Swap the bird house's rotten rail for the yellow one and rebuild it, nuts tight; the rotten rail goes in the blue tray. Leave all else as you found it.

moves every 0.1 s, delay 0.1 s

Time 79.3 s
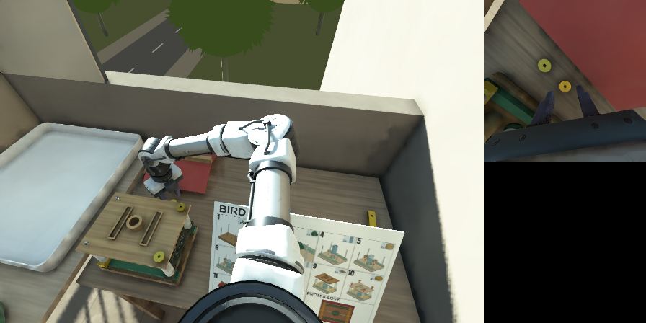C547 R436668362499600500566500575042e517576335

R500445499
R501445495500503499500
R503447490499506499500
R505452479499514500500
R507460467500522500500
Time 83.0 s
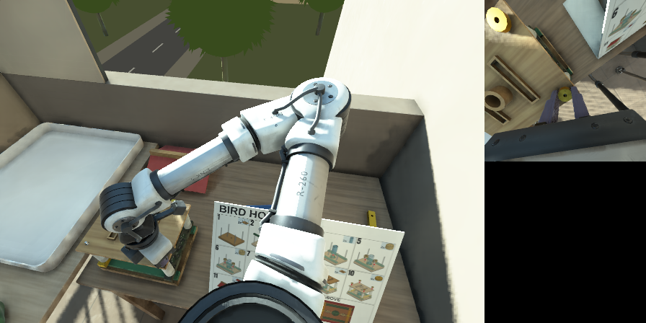C547 R449642298499600500581500441023e531557328

hold
R500500500501475499500
R500500500501450499500
R500500500501438499500
R500500500500437500500
R500500500500437500500
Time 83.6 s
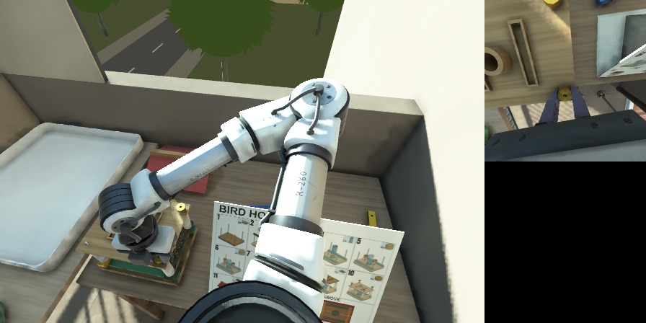C547 R449642298500600500599500515023e531557328

R500500500500437499500
R500500500501437499500
R500500500501436499500
R500500500501436499500
R500500500501437499500
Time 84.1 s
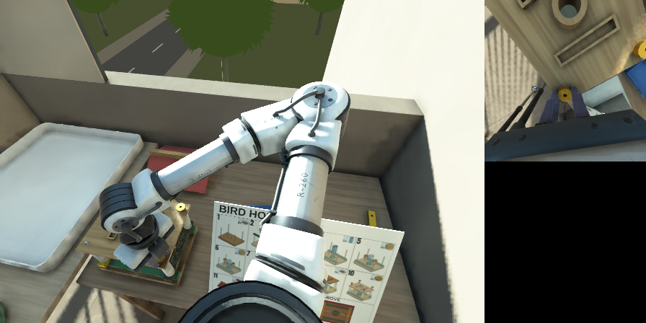C547 R450642299500600500530500595023e532559328

R499500500501437499500
R499500500501437499500e500506502
R499500499501436500500
R500500499500436500500
R500500499500436499500
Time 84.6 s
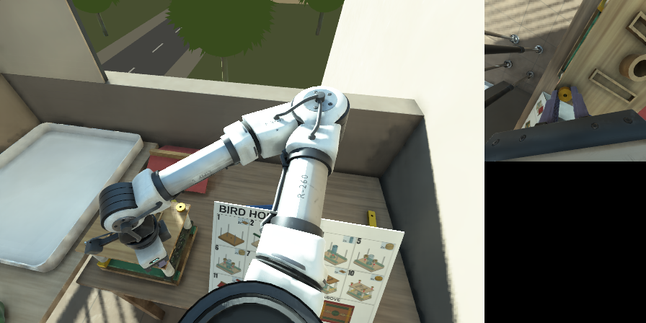C547 R450642299500600500427500569023e532561329

R500500499501437499500
R500500499501437500500
R500500499500437500500
R500500499500436499500
R500500499501436499500
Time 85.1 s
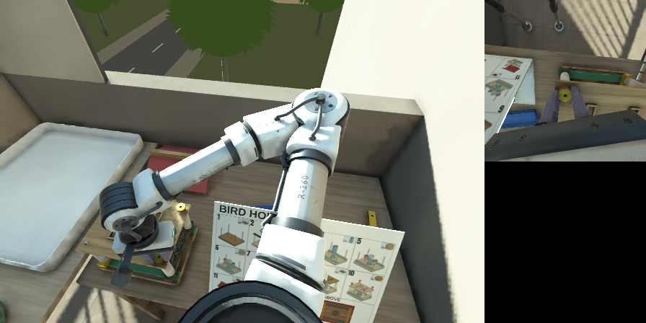C547 R449642299499600500407499464023e533562329

R500500499501437499500
R501500499501440499510
R501500499500456499500
R501500499500478499500
R501500499500514499500
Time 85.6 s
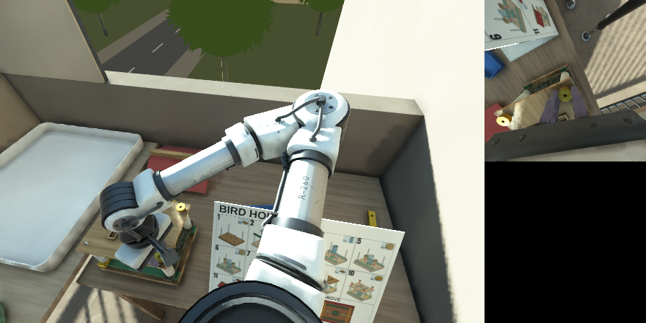C547 R449642298499600500464499407033e533562329

R500500500500544500500
R500500500500560500500
R500500500500563500500e500501501
R500500500500564501500
R500500500500564501500
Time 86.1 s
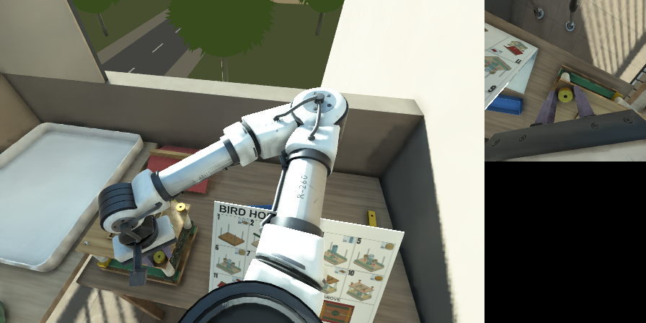C547 R449642298500600500403500475033e532562329

R500500500499563501500
R500500500499563501500
R500500500499563501500
R500500500500563500500
R500500500500563500500
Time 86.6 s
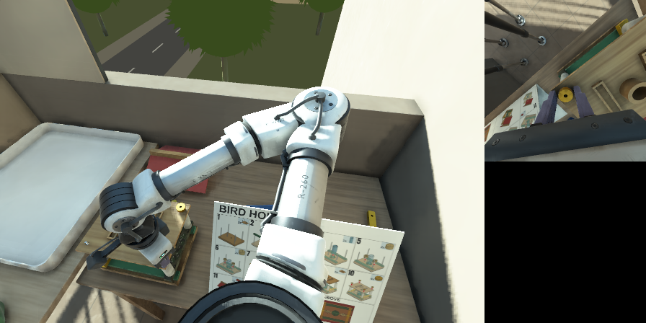C547 R449642298500600500435500576033e532560329

R500500500500564500500
R500500500499564501500
R500500500500563501500
R500500500500563501500
R500500500500563501500
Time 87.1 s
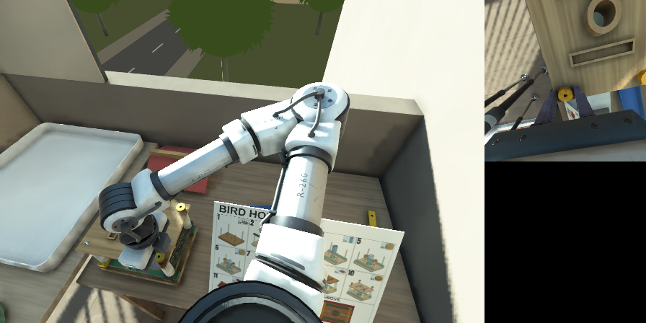C547 R449642298500600500540500592033e531558328

R500500500499563501500
R500500500499563500500
R500500500499564500500e499499500
R500500500500564500500
R500500500500563501500
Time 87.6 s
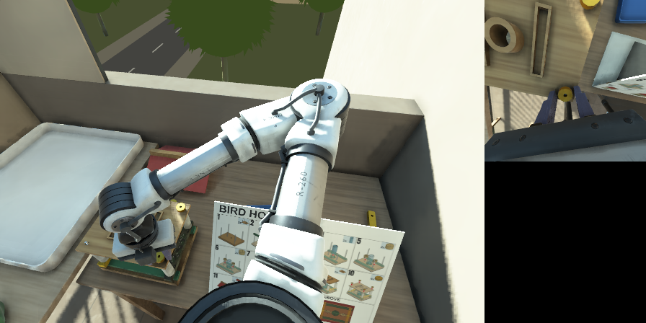C547 R450642298500600500600500503033e531557328

R500500500500560501484
R500500500500544500500
R500500500500521500500
R500500500500486500500
R500500500500456500500
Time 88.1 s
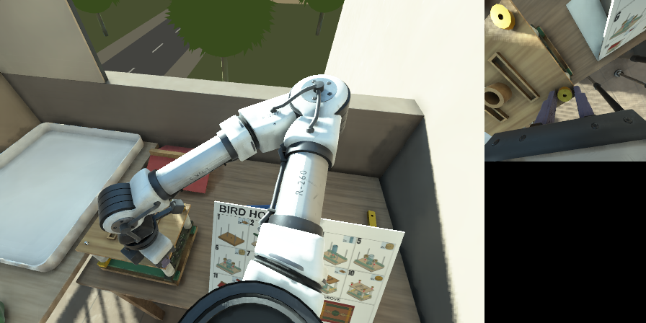C547 R449642299499600501588501452025e531556328

R500499500500440499500
R500499500500437499500
R500500500500436499500
R500500500501436499493
R500500500501437499504
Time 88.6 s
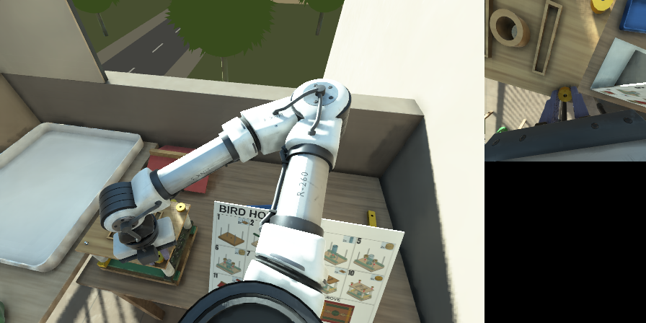C547 R449642299499600500583501556023e532558328

R500499500501437499500
R500499500501437499500
R500499500501436499500
R500499500501436499500
R500500500501437500500
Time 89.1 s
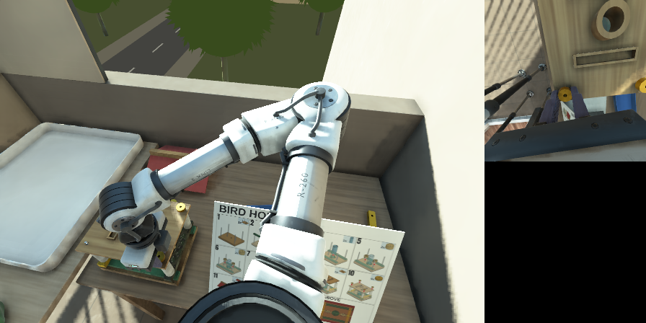C547 R450642299500600500486500599023e532559328

R500500499501437500500e501506501
R500500499501437499500
R500499499501436499500
R500499499500436499500
R500500499500437499500
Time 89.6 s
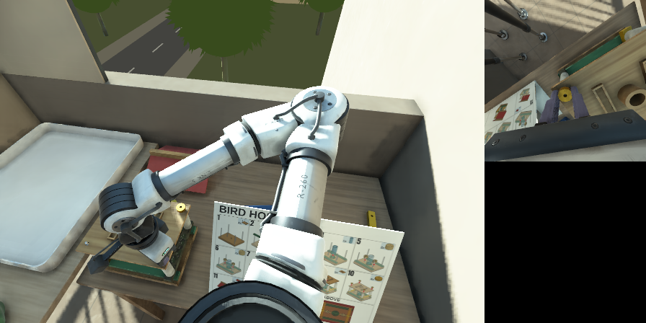C547 R450642299500600500405500530023e532561329

R500500499500437499500
R500500499500437499500
R500500499500436499500
R500499499501436499500
R501499499501440499510
